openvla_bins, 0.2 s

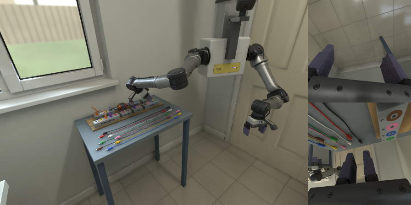R -35 -29 1121, 61 56 56, -41 -37 83, 17. L 618 181 955, 5 90 43, -99 11 -12, 94. Base. Camera 1371, -5 -90 -43

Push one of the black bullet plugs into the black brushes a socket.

162 135 140 144 127 92 47 128 128 128 128 128 128 255 128 128 128
